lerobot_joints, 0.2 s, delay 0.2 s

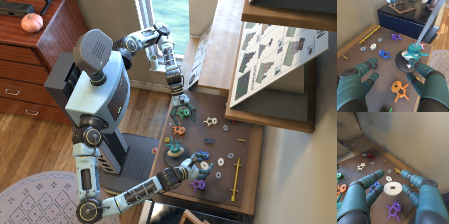R joints 43 70 -49 117 84 -35 79, 536 -173 1003, 57 62 -54, 73 -68 1, 33, tips 19 -25 131, 19 25 131, -19 27 132, -19 -28 132. L joints 35 61 -59 137 53 -44 99, 396 46 938, 38 -67 -64, -87 -49 0, 64, tips 19 40 131, 19 -40 131, -19 -40 131, -19 40 131. Torso joints 700. Base. Camera 589 -631 2257, -19 47 -87, 97 24 -8
{"right_j1.pos": 42.7, "right_j2.pos": 70.2, "right_j3.pos": -49.2, "right_j4.pos": 116.9, "right_j5.pos": 83.7, "right_j6.pos": -35.4, "right_j7.pos": 79.0, "right_grip.pos": 30, "right_thumb_x.pos": 19.0, "right_thumb_y.pos": -24.7, "right_thumb_z.pos": 131.2, "right_index_x.pos": 18.6, "right_index_y.pos": 24.6, "right_index_z.pos": 131.3, "right_middle_x.pos": -18.6, "right_middle_y.pos": 27.5, "right_middle_z.pos": 131.7, "right_ring_x.pos": -18.6, "right_ring_y.pos": -27.5, "right_ring_z.pos": 131.8, "left_j1.pos": 34.9, "left_j2.pos": 61.4, "left_j3.pos": -58.5, "left_j4.pos": 136.8, "left_j5.pos": 52.7, "left_j6.pos": -44.2, "left_j7.pos": 99.3, "left_grip.pos": 57, "left_thumb_x.pos": 18.6, "left_thumb_y.pos": 40.2, "left_thumb_z.pos": 130.9, "left_index_x.pos": 18.6, "left_index_y.pos": -39.9, "left_index_z.pos": 131.0, "left_middle_x.pos": -18.6, "left_middle_y.pos": -39.8, "left_middle_z.pos": 131.0, "left_ring_x.pos": -18.6, "left_ring_y.pos": 39.6, "left_ring_z.pos": 130.9, "t1.pos": 700.4, "forward.pos": 0.0, "left.pos": 0.0, "turn_left.pos": 0.0}

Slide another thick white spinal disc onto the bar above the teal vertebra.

{"right_j1.pos": 49.8, "right_j2.pos": 67.4, "right_j3.pos": -40.1, "right_j4.pos": 111.1, "right_j5.pos": 120.9, "right_j6.pos": -63.1, "right_j7.pos": 42.6, "right_grip.pos": 30, "right_thumb_x.pos": 18.9, "right_thumb_y.pos": -24.7, "right_thumb_z.pos": 131.3, "right_index_x.pos": 18.6, "right_index_y.pos": 24.7, "right_index_z.pos": 131.4, "right_middle_x.pos": -18.6, "right_middle_y.pos": 13.0, "right_middle_z.pos": 127.7, "right_ring_x.pos": -18.6, "right_ring_y.pos": -13.5, "right_ring_z.pos": 127.8, "left_j1.pos": 35.0, "left_j2.pos": 61.3, "left_j3.pos": -58.5, "left_j4.pos": 136.7, "left_j5.pos": 52.7, "left_j6.pos": -44.3, "left_j7.pos": 99.4, "left_grip.pos": 58, "left_thumb_x.pos": 18.6, "left_thumb_y.pos": 40.4, "left_thumb_z.pos": 130.9, "left_index_x.pos": 18.6, "left_index_y.pos": -40.6, "left_index_z.pos": 130.9, "left_middle_x.pos": -18.6, "left_middle_y.pos": -40.1, "left_middle_z.pos": 131.0, "left_ring_x.pos": -18.6, "left_ring_y.pos": 39.2, "left_ring_z.pos": 131.1, "t1.pos": 700.4, "forward.pos": 0.0, "left.pos": -0.1, "turn_left.pos": 0.0}
